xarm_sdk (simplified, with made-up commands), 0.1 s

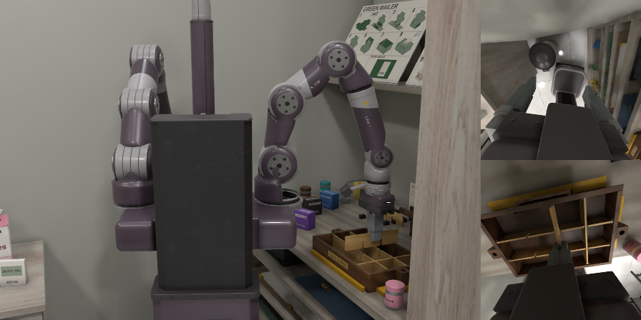R 39 -447 91, -1 1 -100, -94 -34 0, 3. L 430 162 133, 0 0 -100, 0 -100 0, 94. Base. Camera -1270 -67 605, 97 -2 -22, -2 -100 -1
right.set_servo_cartesian([38.7, -446.8, 91.3, 179.8, 0.7, -70.2])
right.set_gripper_position(28)
left.set_servo_cartesian([430.1, 162.4, 132.9, -180.0, 0.1, 0.0])
left.set_gripper_position(850)
base.move(0.0, 0.0, 0.0)

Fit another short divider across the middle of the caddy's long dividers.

right.set_servo_cartesian([38.3, -446.5, 86.5, 179.8, 0.7, -70.2])
right.set_gripper_position(3)
left.set_servo_cartesian([430.1, 162.5, 132.9, -180.0, 0.1, 0.0])
base.move(-0.1, 0.1, 0.0)
